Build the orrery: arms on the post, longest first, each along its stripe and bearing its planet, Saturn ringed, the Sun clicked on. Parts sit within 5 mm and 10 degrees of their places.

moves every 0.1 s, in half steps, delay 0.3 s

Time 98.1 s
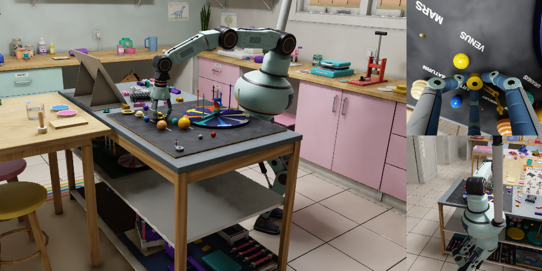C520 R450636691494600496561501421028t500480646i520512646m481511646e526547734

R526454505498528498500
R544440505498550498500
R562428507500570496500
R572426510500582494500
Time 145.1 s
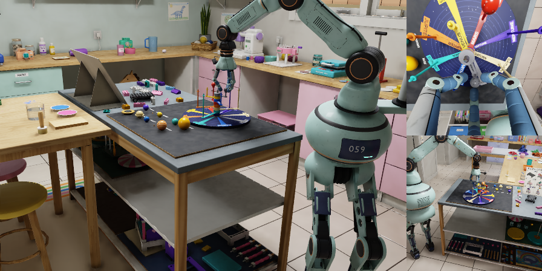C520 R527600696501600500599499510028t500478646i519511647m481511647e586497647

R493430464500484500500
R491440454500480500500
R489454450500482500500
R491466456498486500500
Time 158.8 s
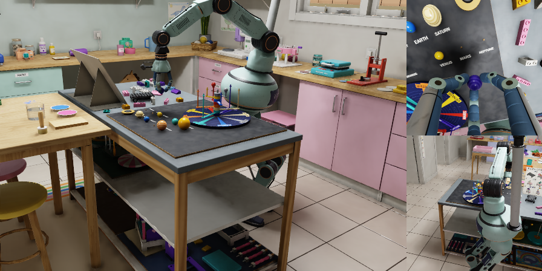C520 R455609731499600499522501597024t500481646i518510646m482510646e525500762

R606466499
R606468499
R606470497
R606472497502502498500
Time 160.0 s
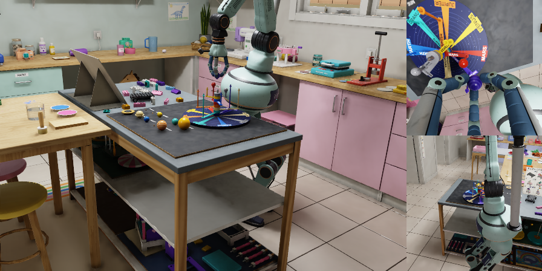C520 R524590729499600500523500597024t500481646i518510646m482510646e575469772

R516514498
hold
R500504500
hold
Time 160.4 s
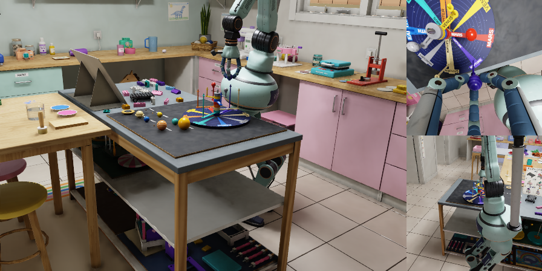C520 R535593729500600500523500597024t500481646i518510646m482510646e579469772

hold
hold
hold
R502510498498500502500
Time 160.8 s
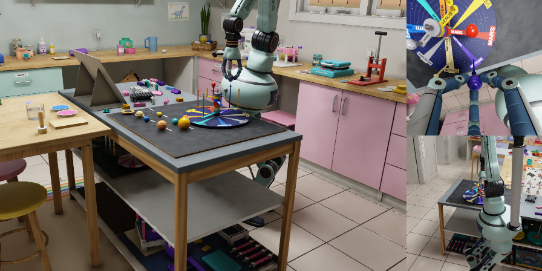C520 R535594729500600500523500597024t500481646i518510646m482510646e578469772

R504518498496500506500
R502518500
R502514500
R500512500
R500510500
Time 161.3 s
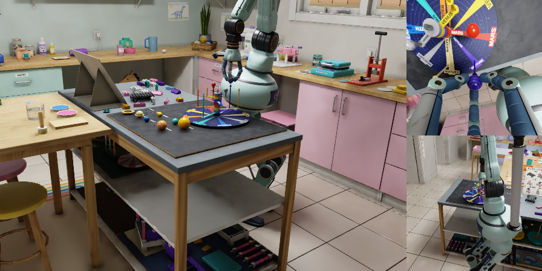C520 R536596729498600499523502597024t500481646i518510646m482510646e578469771

hold
hold
R500500500
hold
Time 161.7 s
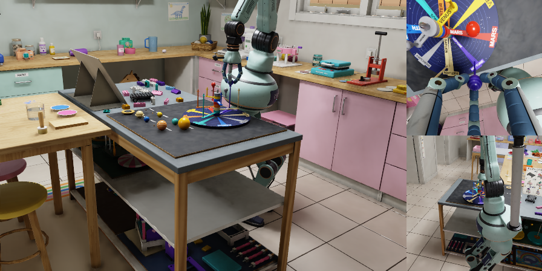C520 R536599729498600499523502597024t500481646i518510646m482510646e578470769

hold
R500504500t500504498i495498498m505498498
R500506500t500501500i499500500m501500500
Rt500498500i502501500m498501500
Rt500495500i504502500m496502500
Rt500493500i505503500m495503500
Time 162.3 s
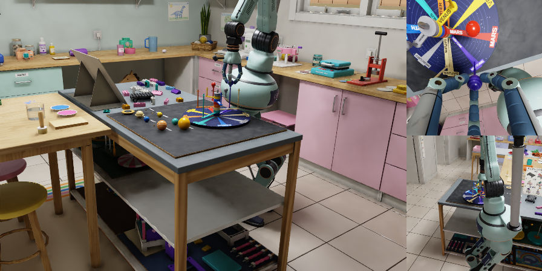C520 R536599729498600499523502597025t500481646i518511647m481510647e577470769

Rt500494500
Rm498501500
hold
R500498500t500499500m499501500
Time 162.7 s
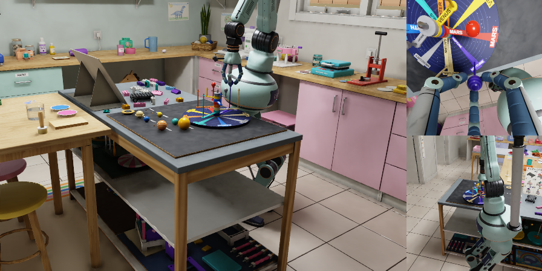C520 R536600729498600499523502597036t500474646i523513647m477513647e577470769

R500482500
R498464498t500499500
R488452490
R473448477
R447462457500498500500
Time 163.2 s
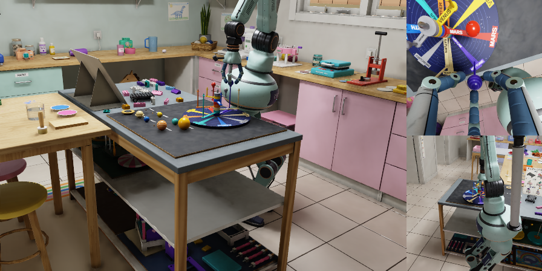C520 R536598729498600499523502597039t500473646i524514647m476514647e578470770

R427482440
R420498432502498498500
R418506430500496498500
R420514432
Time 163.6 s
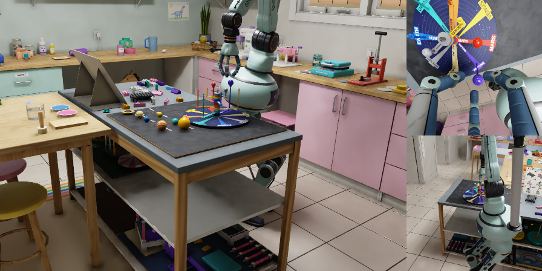C520 R530588724498600498523502597040t500472646i524514647m475514647e578469772

R420520432500498502500
R420524432500498502500
R420528432500498500500
R422534434
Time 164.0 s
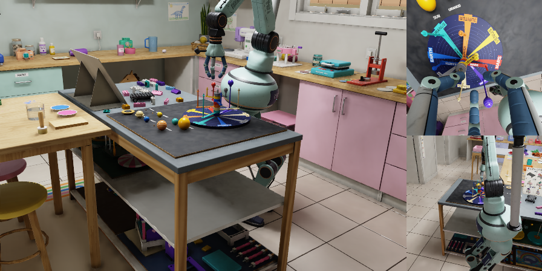C520 R512589709499600499521501598040t500472646i524514647m475514647e564477760

R422540434498496500500
R427544438
R429550440
R433558442500498502500
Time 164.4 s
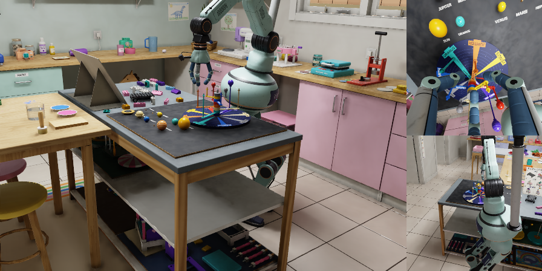C520 R495595694500600500519500598040t500472646i524514647m475514647e550492748

R437568446500498500500
R449572457
R463572467
R478562479
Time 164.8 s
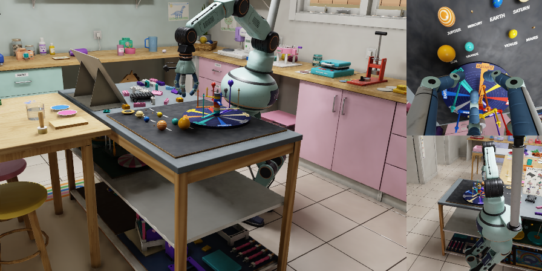C520 R479605682500600500517500599040t500472646i524514647m475514647e537513739

R488548490
R494530496
R498516498
R500506498
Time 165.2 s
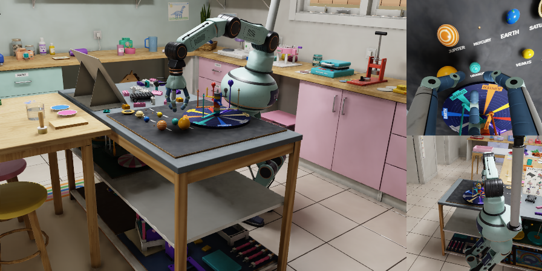C520 R471621674501600500517500599040t500472646i524514647m475514647e528537734

hold
hold
R500500500
hold
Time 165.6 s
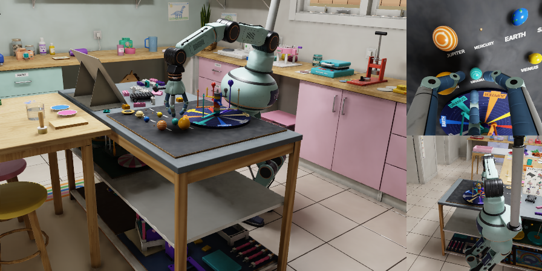C520 R470624674500600500517500599040t500472646i524514647m475514647e528539734

hold
R500510502500498500500
R500520504
R500528504
R500532502
R502530502
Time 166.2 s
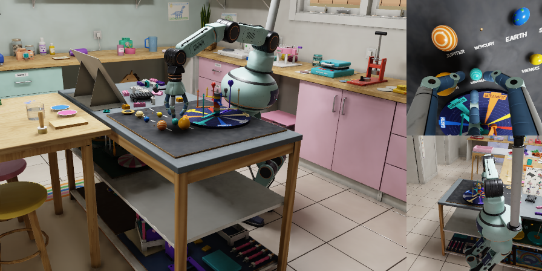C520 R470626674500600500516500599040t500472646i524514647m475514647e528539734

R502524502
R500516500
R500510500
R500504500
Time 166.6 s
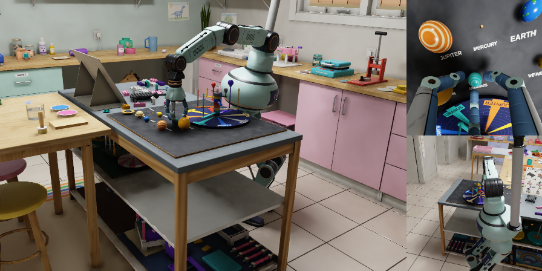C520 R470632675500600500516500599040t500472646i524514647m475514647e527542734

hold
hold
hold
hold
Rt500504501i495497500m505497500
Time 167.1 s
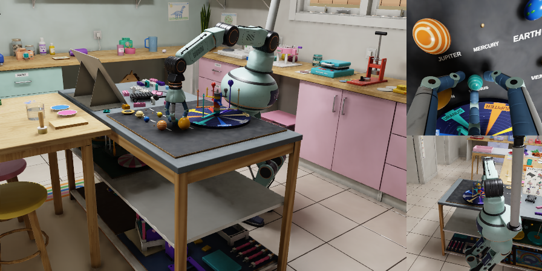C520 R470634675500600500516500599040t500472646i524514647m475514647e527543734

hold
R498500500t500505500i495497500m505497500
Rt500506500i495497500m505497500
Rt500506500i495497500m505497500
Rt500506500i497498500m505497500
Rt500502499i497498498m503498498
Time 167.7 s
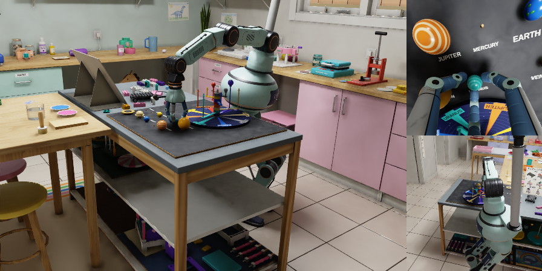C520 R470634675500600500516500599030t500477647i519511647m480511647e527543734

Rt500505497i492496496m508496496
Rt500508496i488493494m512493494
hold
R500494498m511494495
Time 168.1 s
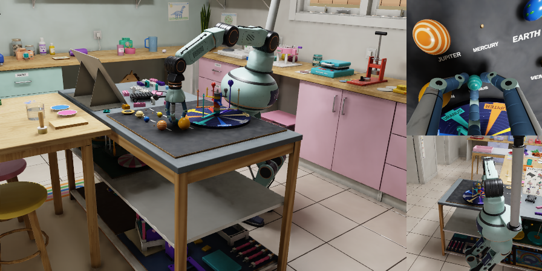C520 R470634675500600500516500599025t500480647i518510647m482510647e527543734

R500484498i489494495
R502468500
R504452502
R514434502
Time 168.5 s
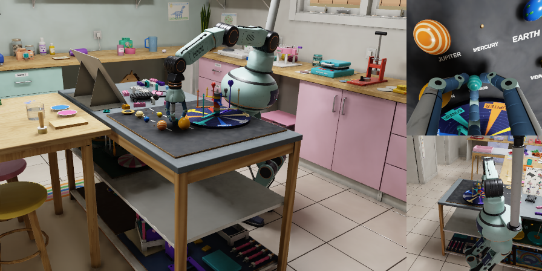C520 R470633674500600500516500599024t500480647i517510647m482510647e527543734

R528420503
R542412503
R552414503
R562420503
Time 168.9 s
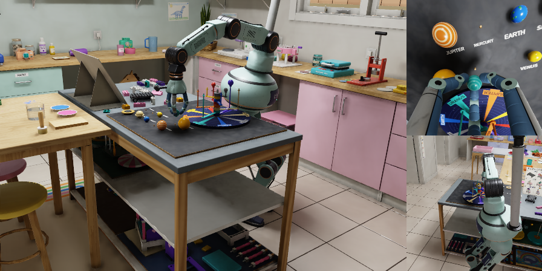C520 R472621675500600499516501599024t500480647i517510647m482510647e529535734

R568428506
R572438506
R572448506
R562464505
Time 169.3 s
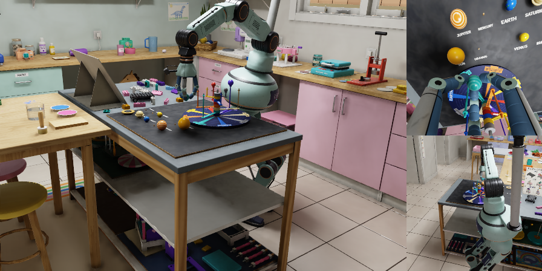C520 R484604676500600499516501599024t500480647i517510647m482510647e538515736

R548478503
R534492503
R518504502
R506506500
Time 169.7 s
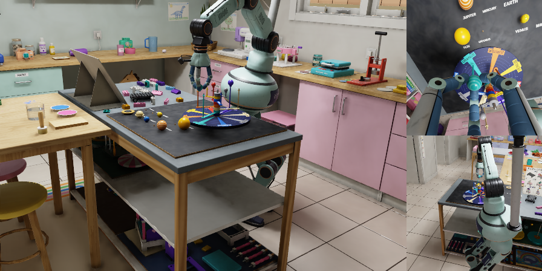C520 R498594677500600499516501599024t500480647i517510647m482510647e549501740

hold
hold
hold
hold
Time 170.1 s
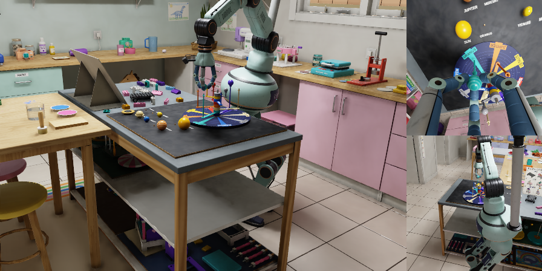C520 R502594677500600500516500599024t500480647i517510647m482510647e552498740

hold
R500510500496500502500
R498518502494500504500
R500518502496500502500
R500514500
R500512500
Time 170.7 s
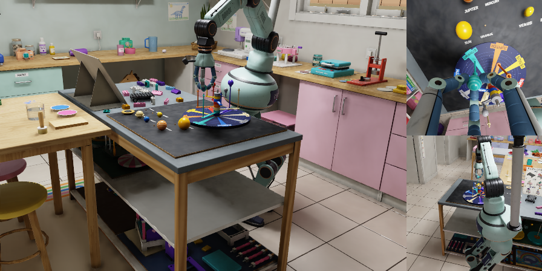C520 R502595677499600498516502599024t500480647i517510647m482510647e552498740

R500510500
hold
hold
hold
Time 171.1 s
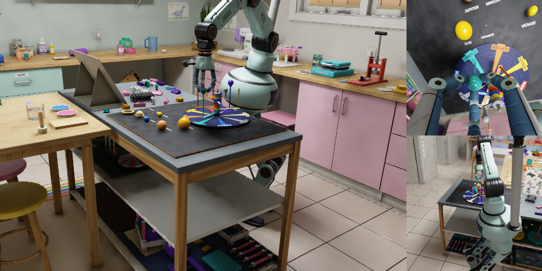C520 R502598677499600497516503599024t500480647i517510647m482510647e552498740

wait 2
R500502500t500504499i494498498m505497498
R500504500t500499500i499500500m501500500
Rt500498500i502501500m498501500
Rt500496500i504502500m497502500
Rt500493499i506503499m494503499
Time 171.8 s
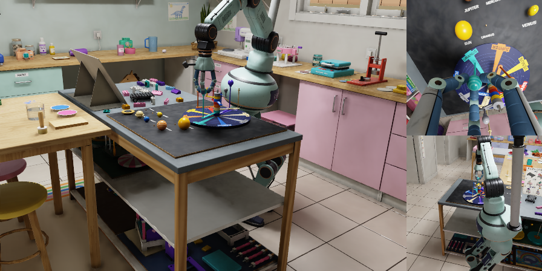C520 R502599677499600497516503599024t500480647i517510647m482510647e552499740

hold
Rt500497500m497502500
Ri501501500
R500498500t500496500i504502500m497502500
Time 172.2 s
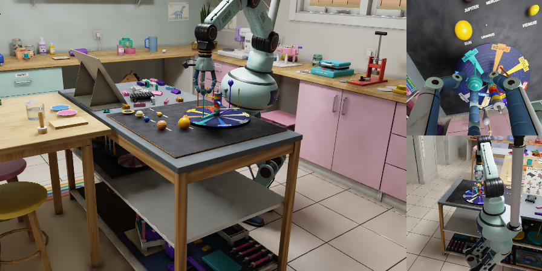C520 R502599677499600497516503599035t500474647i522512647m478512647e552499740

R500482500t500496500i503502500
R496464502500496500500t500497500
R482454506502486504500
R460456513504472510500
R432482518508454516500
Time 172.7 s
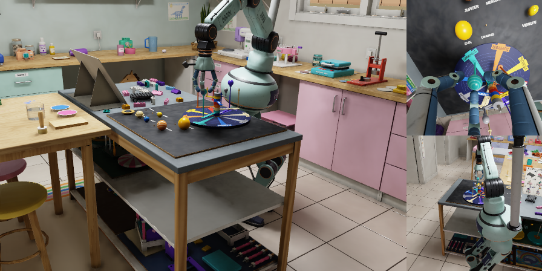C520 R502596677499600497516503599045t500469647i526515646m474515647e552497741

R409508524514438520500
R397528526518432520500
R401538526518436518500
R401544528520436518500
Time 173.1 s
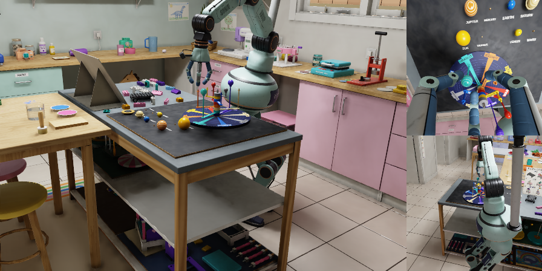C520 R490590680490599499489499599046t500469647i527515646m473515647e548498742

R405546526522438519500
R405548524524440519500
R405552524526442517500
R409556524526446515500
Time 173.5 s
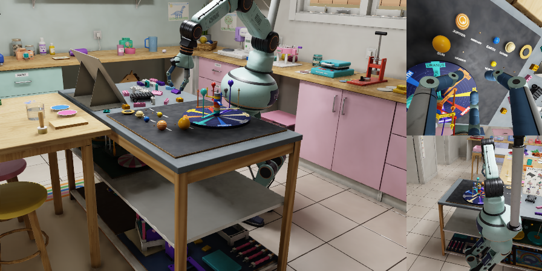C520 R471597686477597504449484585046t500469647i527515646m473515647e541505741

R411560522526448515500
R419558520526454513500
R430556516522464511500
R448548513512478508500
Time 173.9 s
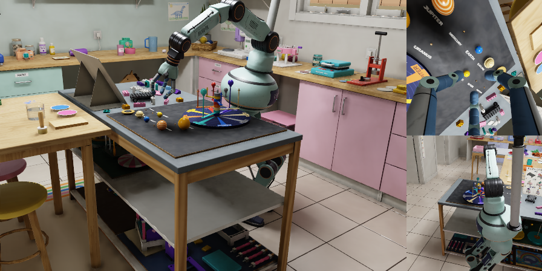C520 R450608691463593509422464551046t500469647i527515646m473515647e532517740

R466538509504490504500
R480526506
R490516502
hold
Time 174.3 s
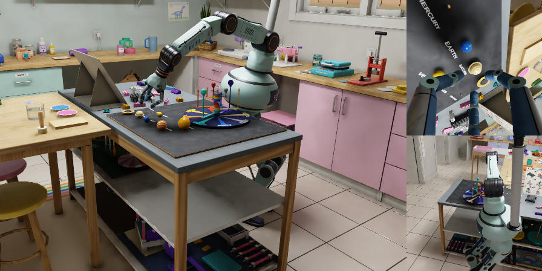C520 R435619695454588512415452523046t500469647i527515646m473515647e525531740

hold
hold
hold
hold
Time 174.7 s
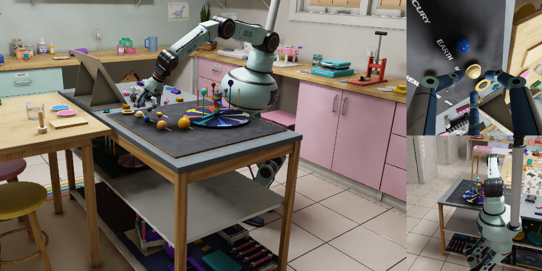C520 R432623696453588512415452521046t500469647i527515646m473515647e523535740

R496512500
R490522504500502500500
R486530506
R484532506
R486530504
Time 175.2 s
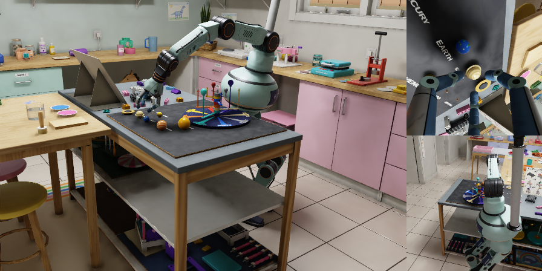C520 R431625696453588512415452521046t500469647i527515646m473515647e522536740

R488524504
R492516504
R494510502
hold
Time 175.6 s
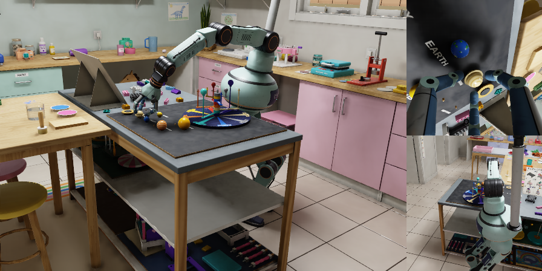C520 R428632697453588512415452522046t500469647i527515646m473515647e519545741

hold
hold
Rt500499500
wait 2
R496506502t500504500i496498500m504498500
R494508502
